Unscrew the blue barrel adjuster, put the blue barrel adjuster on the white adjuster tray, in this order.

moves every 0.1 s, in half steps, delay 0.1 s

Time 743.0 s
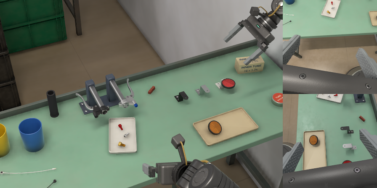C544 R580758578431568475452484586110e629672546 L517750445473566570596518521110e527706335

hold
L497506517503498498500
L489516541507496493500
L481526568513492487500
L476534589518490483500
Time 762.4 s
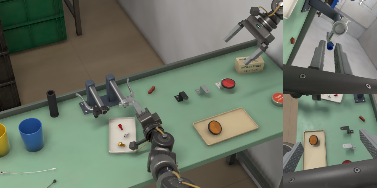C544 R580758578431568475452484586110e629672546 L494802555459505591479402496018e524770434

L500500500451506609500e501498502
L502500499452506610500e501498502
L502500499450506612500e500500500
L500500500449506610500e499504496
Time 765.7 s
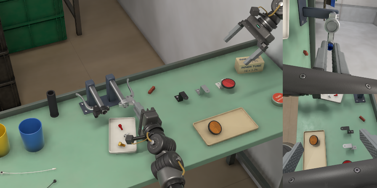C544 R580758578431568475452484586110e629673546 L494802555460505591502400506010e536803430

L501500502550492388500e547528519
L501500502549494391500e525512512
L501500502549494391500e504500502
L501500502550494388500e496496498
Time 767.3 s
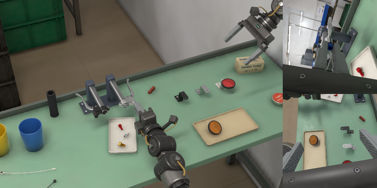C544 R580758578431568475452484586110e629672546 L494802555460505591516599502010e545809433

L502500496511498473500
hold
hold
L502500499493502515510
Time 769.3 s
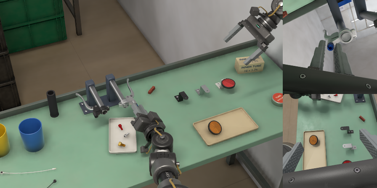C544 R580758578431568475452484586110e629672546 L494802555459505591431433473018e524775432

L500500500451506609500e502486506
L500500500451506609500e500500500
L500500500451506609500e501502497
L500500500451506609500e501502497
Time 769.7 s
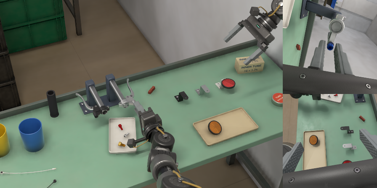C544 R580758578431568475452484586110e629672546 L494802555459505591498400505018e524770434

L502500499449506610500e499500498
L502500499450506612500e500498500
L500500500450506612500e502498499
L500500500450506612500e502500499
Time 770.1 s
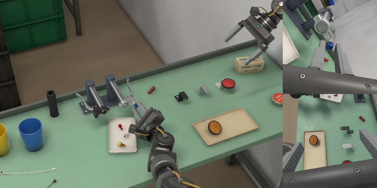C544 R580758578431568475452484586110e629672546 L494802555459505591566433534018e524770434

L500500500449506610500e500502500
L499500498450506612500e500502500
L499500498450506612500e500502500
L500500500449506610500e500498500
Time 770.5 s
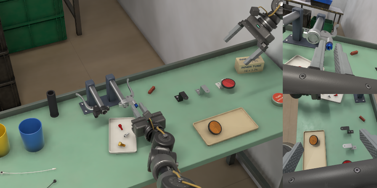C544 R580758578431568475452484586110e629672546 L494802555459505591591510540018e524770434

L500498500452506603500e499498498
L500498500470506569500
L500500500488502528500
L502500499
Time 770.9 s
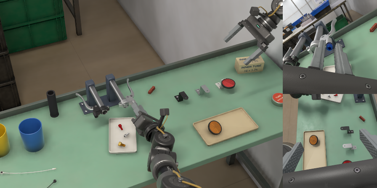C544 R580758578431568475452484586110e629672546 L494802555459505591563573524018e524770434

L502498499500500500481
hold
hold
hold
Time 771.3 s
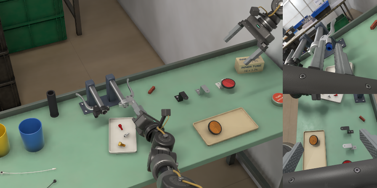C544 R580758578431568475452484586110e629672546 L495802555459505591561575523016e524769434

L500502500
hold
hold
hold
L500502500519498458500
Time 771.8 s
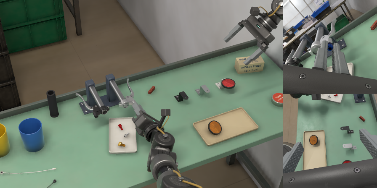C544 R581758578431568475452484586110e629672546 L494802555459505591561575524010e524769434

L500502500537496416500
L500502500549494391500
L500502500550494388500
L501502502550494388500
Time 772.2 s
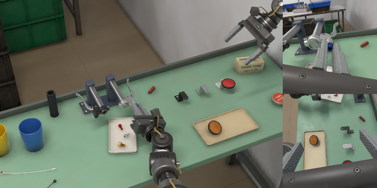C544 R580758577431568475452484586110e629672546 L494802555459505591589525539010e524777432

L501502502550494388500
L501502502548494390500
L501502502548494390500
L503502501550494388500
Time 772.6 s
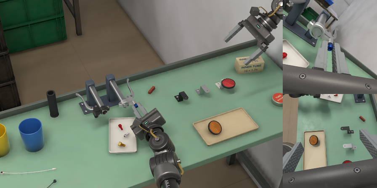C544 R580758577431568475452484586110e629672546 L494802555459505591575445536010e527790429

L503502501550494388500
L503502501550494388500
L503502501550492388500
L504500502550492388500
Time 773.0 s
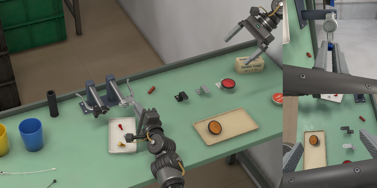C544 R580758578431568475452484586110e629672546 L494802555460504591511401510010e534801429

L502500503548494390500
L502500503550496388500e542526519
L501500502550496388500e522512511
L501500502550494388500e507502503
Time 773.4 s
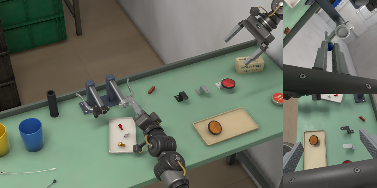C544 R580758578431568475452484586110e629673546 L494802555459505591441423477010e543809432

L501500502550494388500e502498503
L501500502550494388500e501498502
L501498502550494388500e498498501
L501498502550494388500e496498501
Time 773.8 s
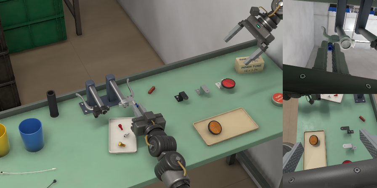C544 R580758578431568475452484586110e629672546 L494802555459505591409506459010e545809433

L501498502550494388500e501500502
L501498502551494390500e502500503
L500500500551494390500e501498502
L500500500551494390500e497498499
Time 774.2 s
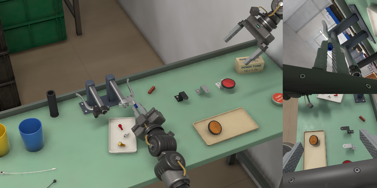C544 R580758578431568475452484586110e629673546 L494802555459505591437571468010e545809433

L498500501550494388500e498498501
L498500501548494390500e502500503
L500500500546494393500e501500502
L501500497536494417500e501502497
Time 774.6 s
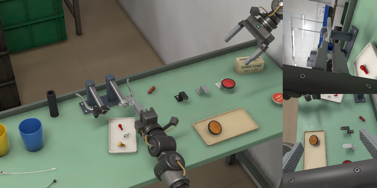C544 R581758578431568475452484586110e629673546 L494802555460505591507600498010e545809433

L502500496523496445500
L502502496511498473500
hold
hold
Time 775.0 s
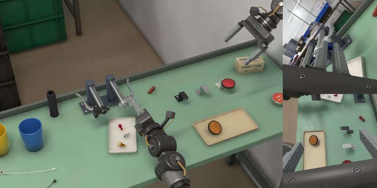C544 R580758578431568475452484586110e629672546 L494802555459505591540591513010e546810433

hold
L501502497492500513510
L500502500484502533508
L500500500469504565500e464478486
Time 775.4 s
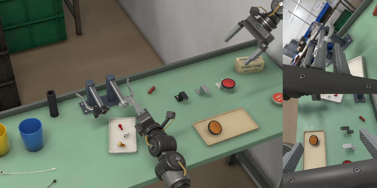C544 R580758578431568474452484586110e629672546 L495802555459505591535593511020e546810433

L498498501458506591500
L499500498451506606500
L500502500450506612500e450456483
L502500499450506612500
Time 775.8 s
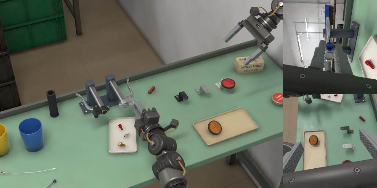C544 R580758578431568475452484586110e629672546 L495802555459505591474595483018e538805430

L499500498449506610500
L500500500449506610500
L500498500449506610500e466438499
L500500500451506609500
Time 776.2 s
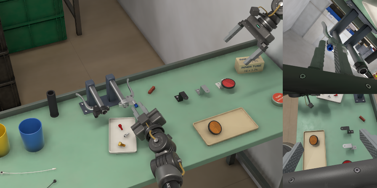C544 R580758578431568475452484586110e629673546 L495802555459505591417540461018e529795428

L500500500451506609500
L500500500451506609500e482436512
L500498500449506610500
L499500498449506610500
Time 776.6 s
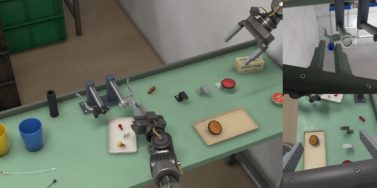C544 R580758578431568475452484586110e629672546 L495802555459505591416459465018e525783430

L500500500450506607500
L500500500449506610500e501458516
L500498500449506610500e501478509
L500500500451506609500e502490506
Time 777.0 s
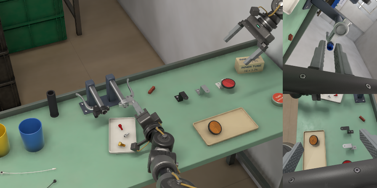C544 R580758578431568475452484586110e629672546 L494802555459505591470405492018e523771433

L500500500451506609500e501496502
L500500500450506612500e501500502
L502500499449506610500e499504498
L502500499451506609500e499504498
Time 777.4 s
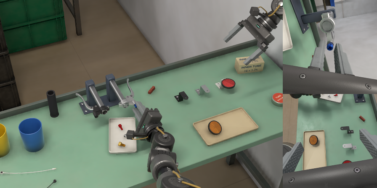C544 R580758578431568475452484586110e629672546 L494802555459505591544414525018e524770434

L500500500450506612500e502500499
L500500500450508612500e501496502
L500498500449508610500e499496498
L500500500451506609500e501502497
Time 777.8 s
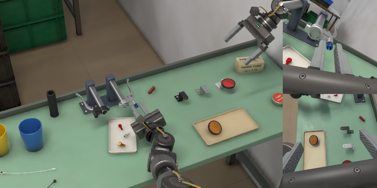C544 R580758578431568475452484586110e629672546 L494802555459505591589480541018e524770434

L500500500451506609500e500504500
L500500500450506612500e501502502
L499498498453506605500e499504498
L500498500470504569500
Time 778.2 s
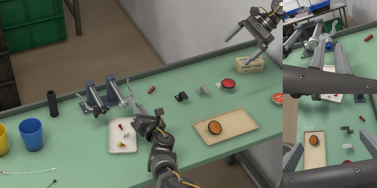C544 R580758578431568475452484586110e629672546 L494802555459505591570566528018e524770434

hold
L502500499
L501500497500500500481
hold
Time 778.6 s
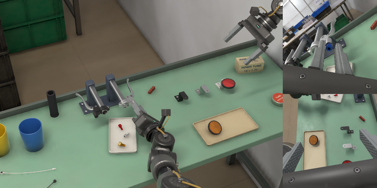C544 R580758578431568475452484586110e629672546 L495802555459505591561575524018e524770434

L500500500
hold
hold
hold
L501502502518498456500
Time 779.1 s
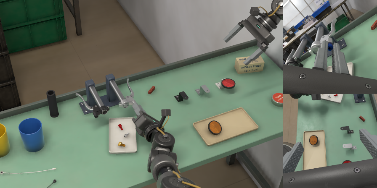C544 R580758578431568475452484586110e628672546 L494802555459505591561575524010e524770434

L501502502538496414500
L501502502548496392500
L500502500549496391500
L501502502550494388500
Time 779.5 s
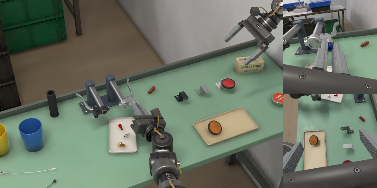C544 R580758577431568475452484586110e629672546 L494802555459505591589525539010e524778431

L501502502550494388500
L501502502550494388500
L501502502550494388500
L501502502551494387500
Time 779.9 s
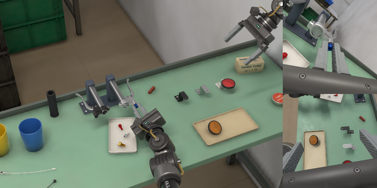C544 R580758577431568475452484586110e629672546 L494802555459505591569437534010e529793428

L501502502550494388500
L501500502549492387500
L501500502549494387500
L501500502550494388500
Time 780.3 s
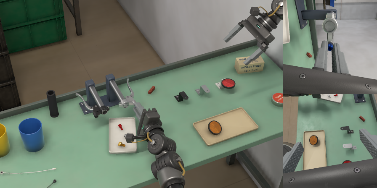C544 R580758578431568475452484586110e629672546 L494802555459505591511401510010e535802429

L501500502548494390500
L501500502547494388500e538524517
L501500502548494390500e522512511
L501500502548494390500e509504506
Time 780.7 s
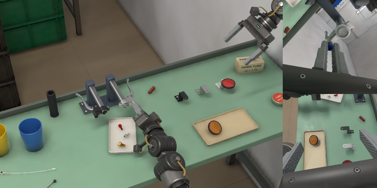C544 R580758578431568475452484586110e629672546 L494802555459505591440423477010e544809432

L501500502550494388500e501498502
L501500502548494390500e494496499
L501500502549494391500e496496501
L501500502551494390500e500498500
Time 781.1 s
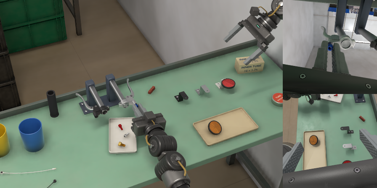C544 R580758578431568475452484586110e629672546 L494802555459505591409496459010e545809433

L501500502551494390500e500498500
L501500502550494388500e497498499
L501500502550494388500e497498499
L501500502550494388500e502500503
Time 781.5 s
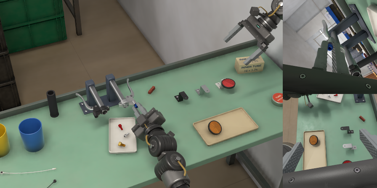C544 R580758578431568475452484586110e629672546 L494802555459505591438571468010e545809433

L501500502549494391500e502500503
L501500502550494388500e500500500
L500500500549494394500e497498499
L502500499536496417500
